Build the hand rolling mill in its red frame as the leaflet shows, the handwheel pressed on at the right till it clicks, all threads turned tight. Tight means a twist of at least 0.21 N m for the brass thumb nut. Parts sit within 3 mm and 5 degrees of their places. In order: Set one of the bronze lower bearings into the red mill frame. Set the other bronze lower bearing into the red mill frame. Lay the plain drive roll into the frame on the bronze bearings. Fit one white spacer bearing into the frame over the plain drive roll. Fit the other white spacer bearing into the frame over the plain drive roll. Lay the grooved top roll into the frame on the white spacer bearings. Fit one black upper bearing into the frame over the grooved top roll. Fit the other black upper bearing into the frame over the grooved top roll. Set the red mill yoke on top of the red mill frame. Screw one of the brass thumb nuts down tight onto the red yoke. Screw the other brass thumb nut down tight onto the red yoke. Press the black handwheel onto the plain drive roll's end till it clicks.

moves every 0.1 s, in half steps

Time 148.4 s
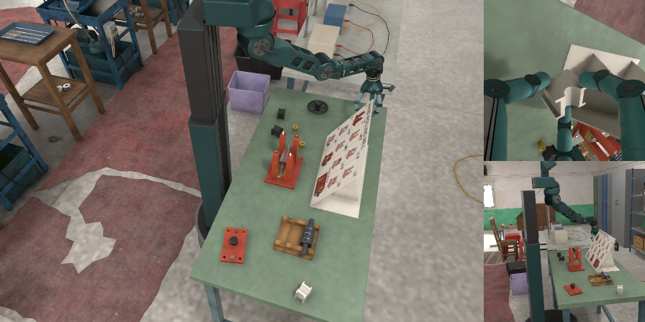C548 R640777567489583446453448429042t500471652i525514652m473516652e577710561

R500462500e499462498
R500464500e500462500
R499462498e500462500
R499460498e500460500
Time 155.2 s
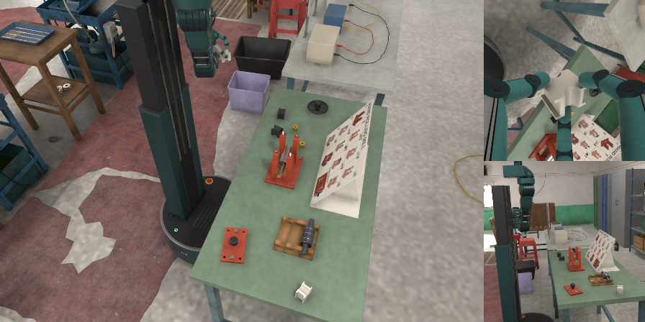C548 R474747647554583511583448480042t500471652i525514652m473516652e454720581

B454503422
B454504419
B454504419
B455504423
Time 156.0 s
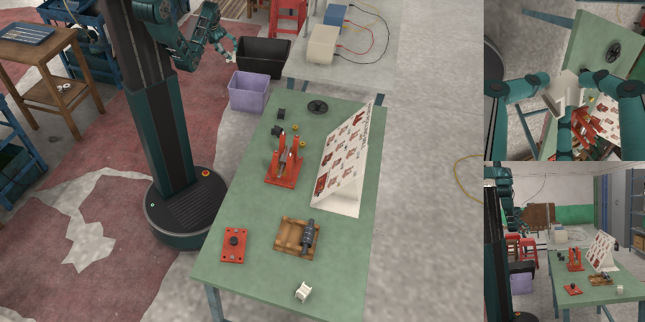C548 R483747646554583486567448447042t500471652i525514652m473516652e437720594

B474502456
B480501466
B487501478
R487494480 B493501486
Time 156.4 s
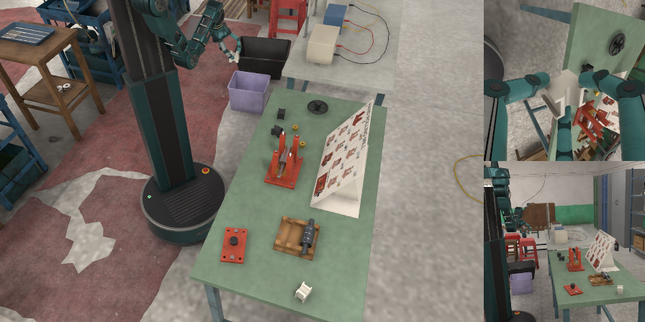C548 R486748647551584480561448440042t500471652i525514652m473516652e432721597

R488496488 B499501493
B507501497
B516501496
B525501493
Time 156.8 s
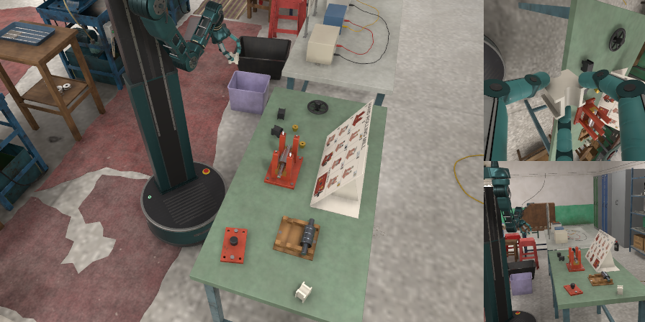C548 R486747644552583480561448440042t500471652i525514652m473516652e433721594

B534500490
B543500487
B550500487
B557500487
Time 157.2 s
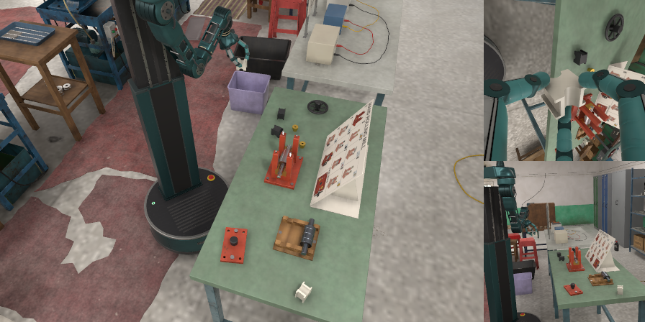C548 R498747626551584479559448438042t500471652i525514652m473516652e442721578

B562499486
B565499484
B567499485
B570499485
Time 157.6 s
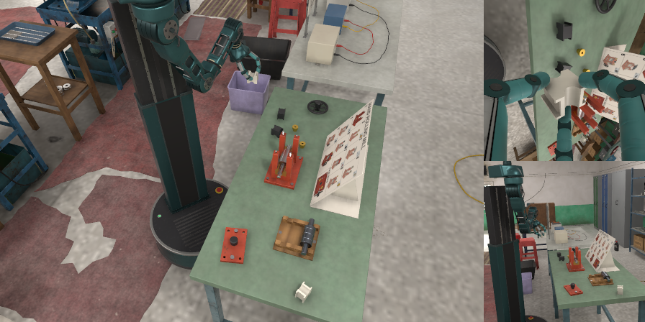C548 R511747599551583477557448436042t500471652i525514652m473516652e457720555

B571498484
B571498484
B570498487
B568498488
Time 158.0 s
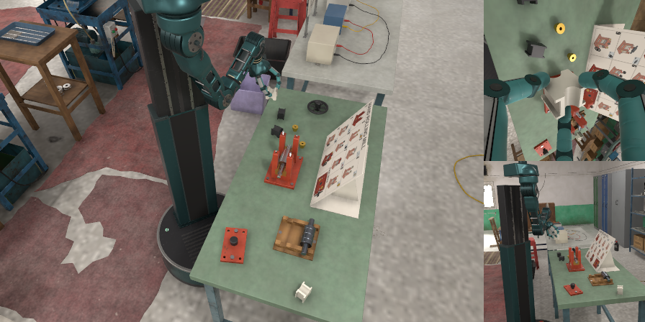C548 R529748574548584475555448434042t500471652i525514652m473516652e469722524

B564498489
B560499491
B555499492
B548499492
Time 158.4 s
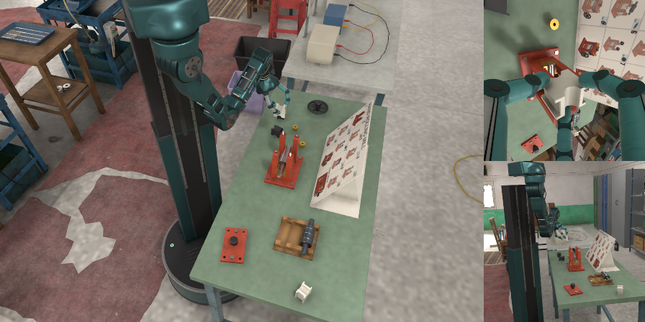C548 R537746540549583474552448432042t500471652i525514652m473516652e482721500

B540499494
B533499496
B525499497
B516499499
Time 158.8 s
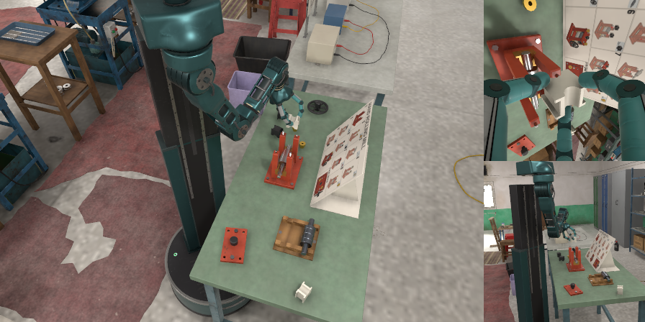C548 R548748526547584472551449431042t500471652i525514652m473516652e488720487

hold
hold
hold
hold
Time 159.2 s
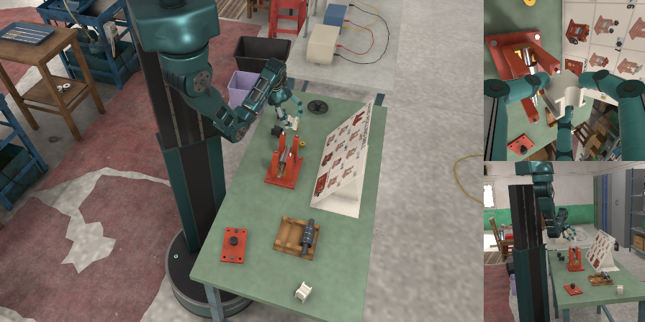C548 R547747525548583473551448431042t500471652i525514652m473516652e489720485

hold
hold
hold
hold
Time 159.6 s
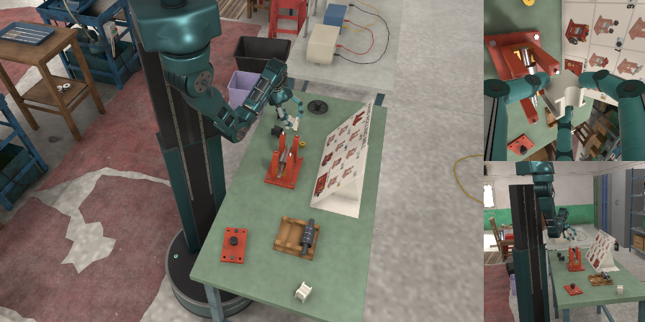C548 R547747524548583473551448431042t500471652i525514652m473516652e489720485

hold
hold
R498514497500502500500 B500500500
R492526491
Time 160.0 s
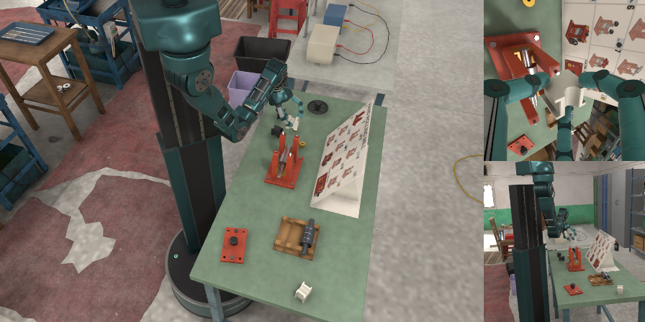C548 R547748525548583472550448431042t500471652i525514652m473516652e488721485

R489530490500502500500
R491526494500502500500
R496516498
hold
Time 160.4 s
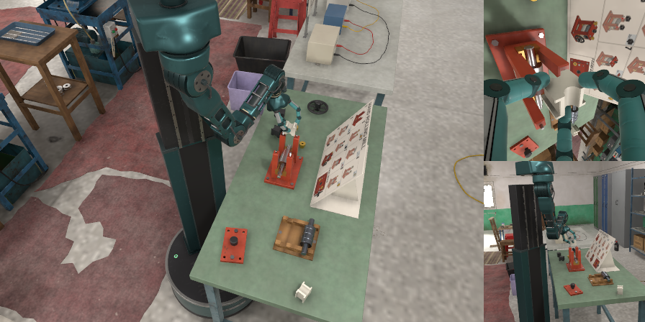C548 R545754523547583471549448430042t500471652i525514652m473516652e486722482

hold
hold
R499498498
hold
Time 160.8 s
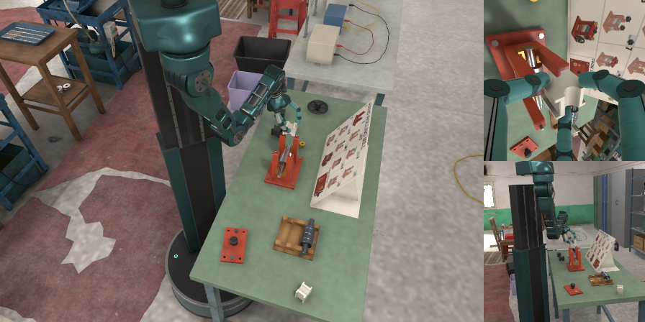C548 R546754523547583472549448430042t500471652i525514652m473516652e486722482

hold
hold
hold
R502514499501502502500
R501526497
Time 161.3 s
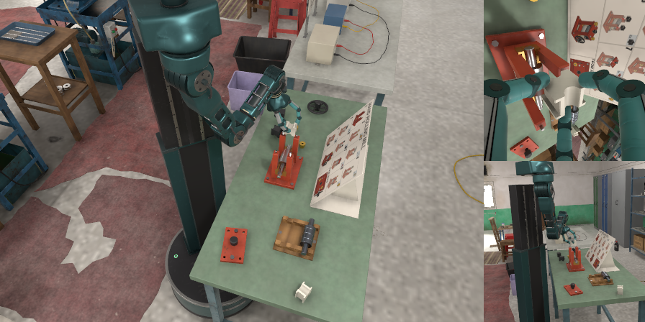C548 R546754523547584472549448430042t500471652i525514652m473516652e486722482

R501528497
R500524500
R500522500
R499524498
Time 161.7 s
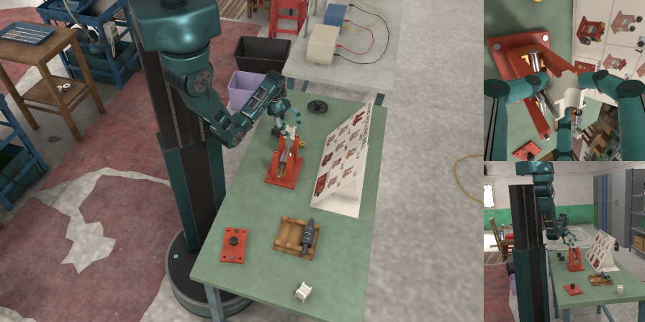C548 R546760523546584472549449429041t500472652i524514651m472516652e485723481

R501526497
R502526499
R502534499
R499544498
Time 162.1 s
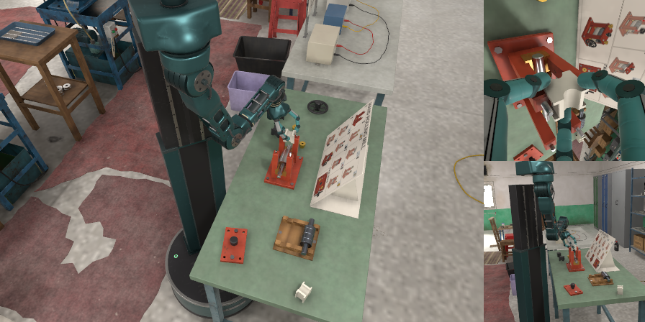C548 R546765523546584472549449430041t500472652i523514651m472516653e484723480

R499550498502500499500
R499554498
R499550498
R499540498
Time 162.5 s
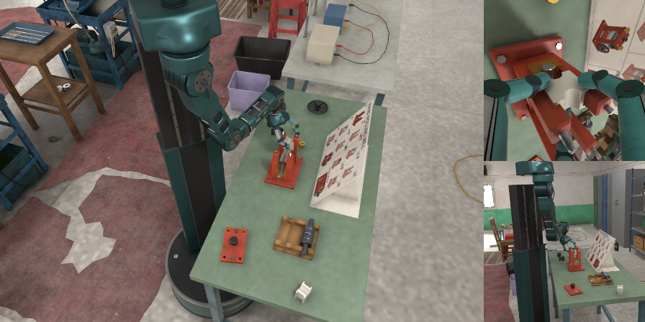C548 R546776523547584472549449429041t500472652i524514651m472516653e483724479

R499522498
R499508498
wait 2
R499504498
R500506500
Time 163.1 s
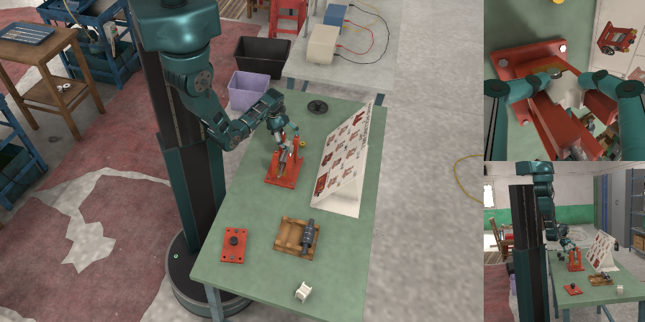C548 R546780523547584472549449429041t500472652i524514651m472516652e483724478

hold
hold
R499504498m508495498
R499500498t500499500i499500500m506497499
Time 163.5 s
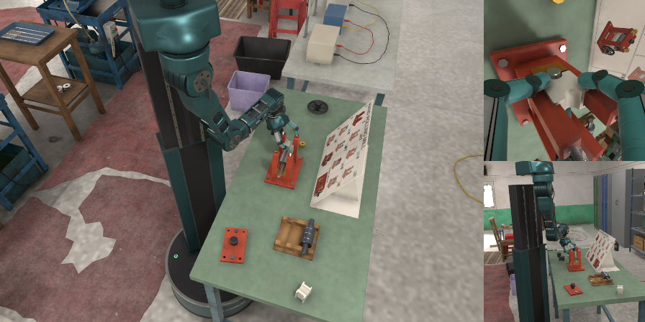C548 R546780523547584472549449430041t500472652i524514651m472516652e483724479

Rt500495501i504502501m501500500
Rt500492501i507504501m497502500
Rt500493501i507504501
Rt500494500i506504500m496502500
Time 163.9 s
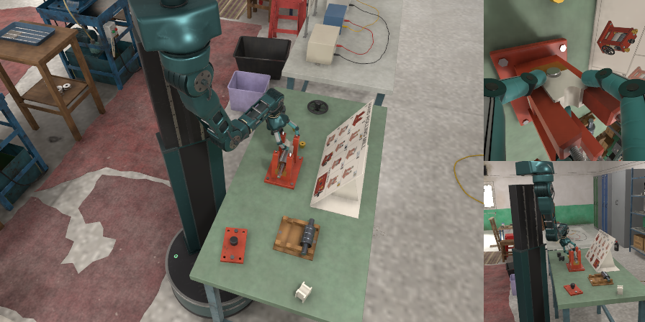C548 R546780523547584472549449429049t500467652i528516652m471517652e483724478

R500496500t500498500i503502500
R501478502i501500500
R501454502t500501500
R501430502m501500500
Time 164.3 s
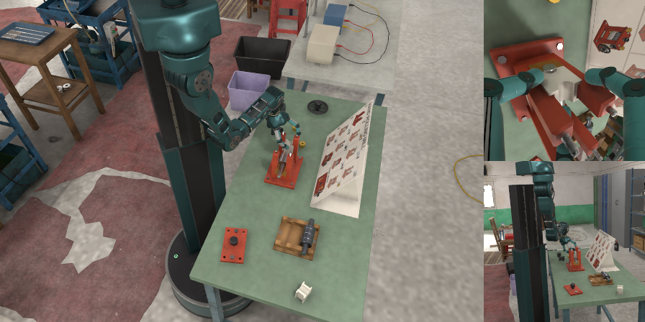C548 R546775523547584472549449429056t500463652i532518652m468518652e483724479

R500416500t500498500i502501500m498501500
R502414499499506503500
R507420493499514506500
R526436474498528508500
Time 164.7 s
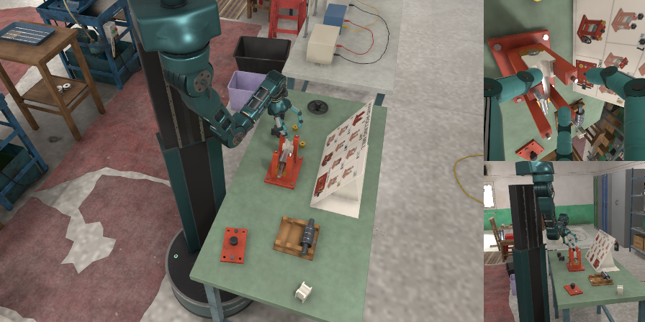C548 R546759523545585471548450428059t500462652i533519653m467519652e486722482

R546450453500540512500
R558466431502550515500
R563480416503556517500
R563490407504558518500
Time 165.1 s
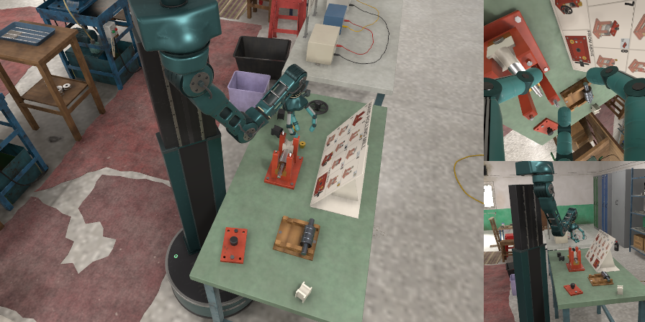C548 R555750511526588461528454415060t500462652i534519653m466519652e499717482

R559496402508556516500
R553500399509556515500
R546504396511556514500
R541506392512558512500
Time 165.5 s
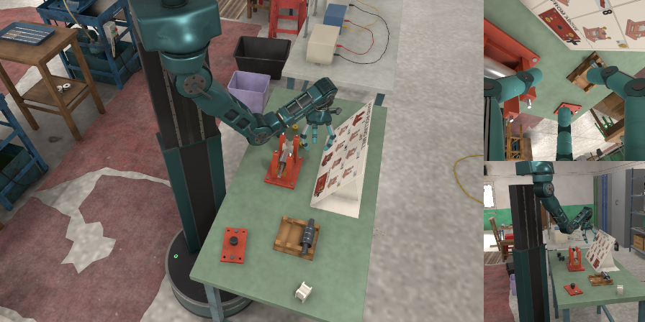C548 R568750487494593463491463408060t500462652i534519653m466519652e511713473

R536508391514558510500
R529512391515556509500
R522512388516556507500
R514514386515556505500
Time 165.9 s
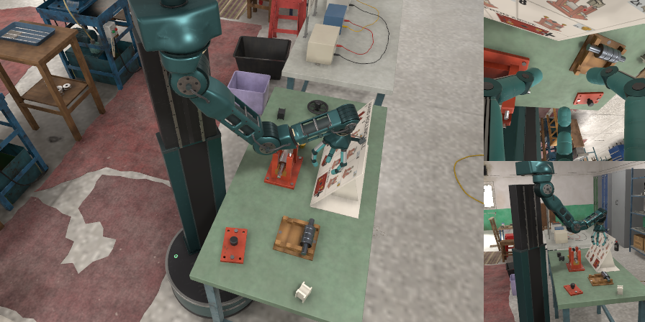C548 R574752464474595481455470416060t500462652i534519653m466519652e517710459

R509514386517556504500
R502516386517556501500
R496518387518558498500
R489520387518558498500
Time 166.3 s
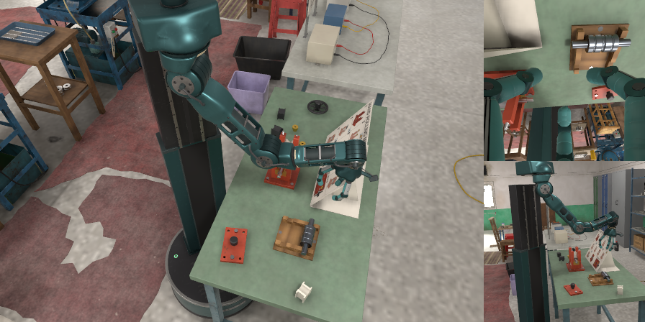C548 R574755441469595506424479439061t500462652i534519653m466519652e516709443

R483520388517556497500
R477520390516556495500
R470522391515556493500
R466522392515556491500
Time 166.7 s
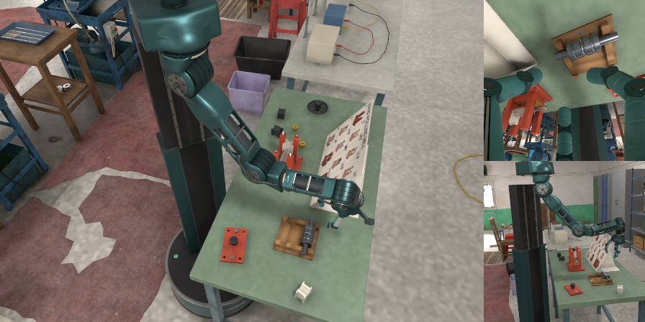C548 R571759420478594527406486469061t500462652i534519653m466519652e509711430

R461524395514556489500
R454526399512558488500
R448526401512558488500
R443530404510556486500
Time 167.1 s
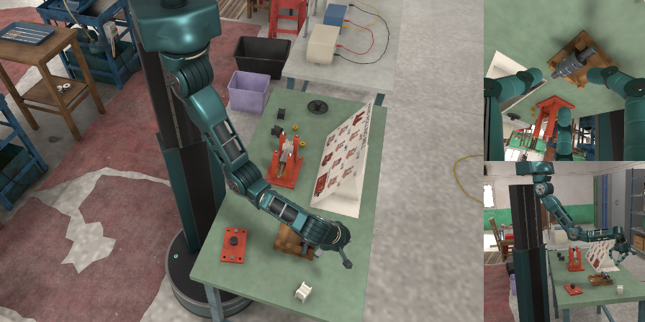C548 R563764398500591542401495510061t500462652i534519653m466519652e497714422

R442530409507556484500
R440532417505554485500
R443532427505550485500
R450532442503542486500
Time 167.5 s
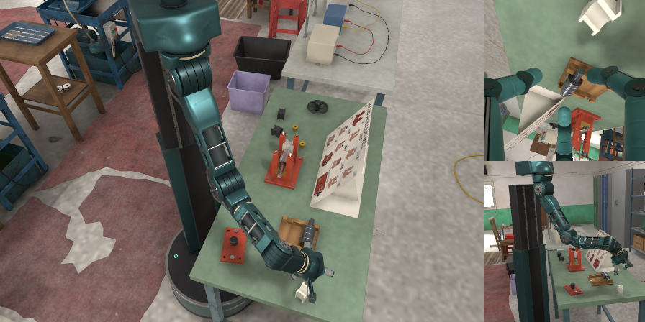C548 R551771379528587542413504549061t500462652i534519653m466519652e484718420

R458532455501536490500
R472528470499526494500
R483522484500518496500
R492514495
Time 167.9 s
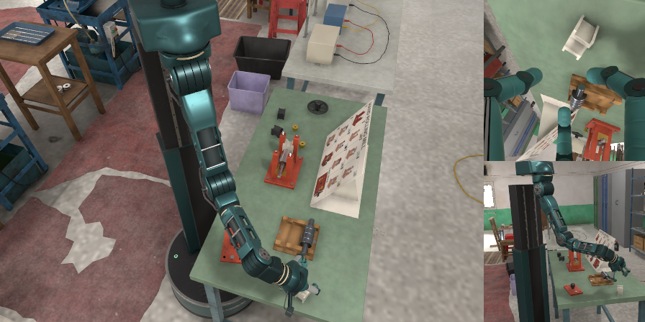C548 R543777370544583534428509569061t500462652i534519653m466519652e479720422

hold
hold
hold
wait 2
R502498499
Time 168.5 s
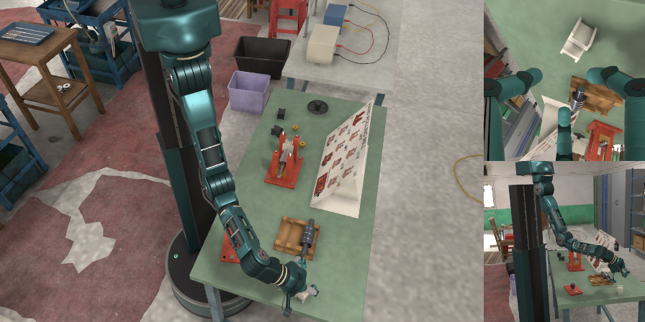C548 R543778370544583534429510570061t500462652i534519653m466519652e479720422

hold
hold
hold
R500506500
R500518500e499520503
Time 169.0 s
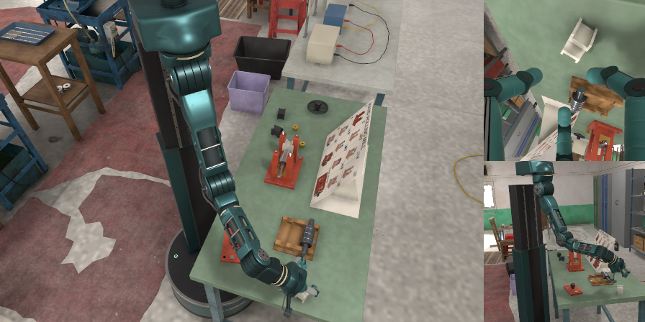C548 R543779370544583534429510569061t500462652i534519653m466519652e479720422

R500534500e499540503
R500546500e499550503
R500548500e498546501
R500542500e499544503
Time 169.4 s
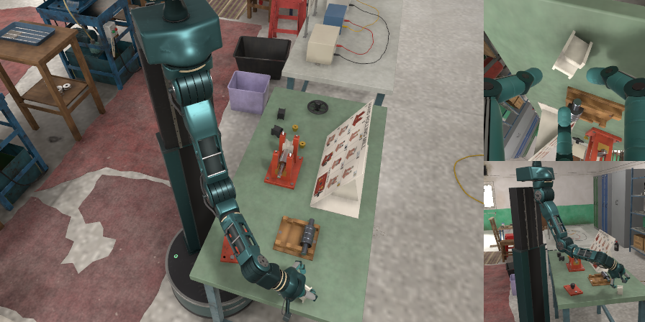C548 R543788370544583534429510569061t500462652i534519653m466519652e479729422

R500528500e499532503
R500512500
hold
hold
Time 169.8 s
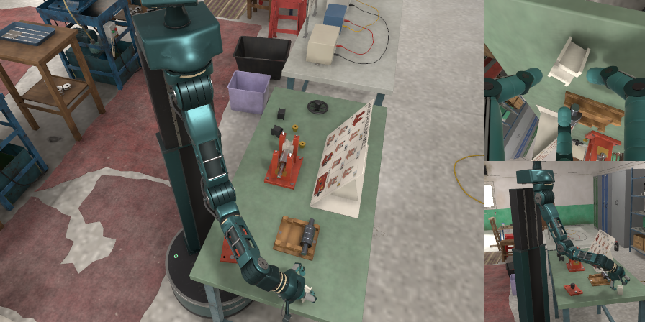C548 R543791370544583534429510569061t500462652i534519653m466519652e479733422

R500500500
hold
R500506500
R502522499499500498500
R502536496
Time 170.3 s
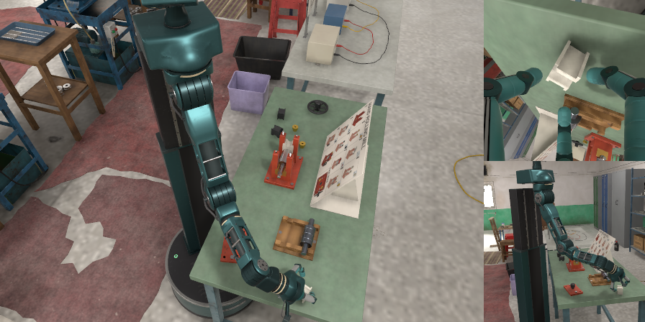C548 R544794370545583533429510569061t500462652i534519653m466519652e479733422

R501540497
R500534500
R500518500
hold
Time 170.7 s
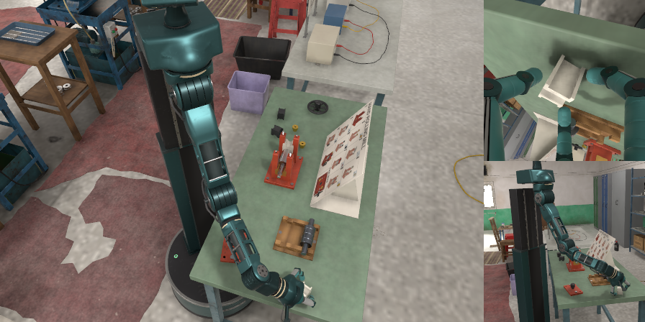C548 R544799370545583533429510569061t500462652i534519653m466519652e480731419

hold
Rt500504500i497498500m503498500
Rt500505500i496497500m504498500
Rt500505500m504498500
Rt500505500i496497500m504498500
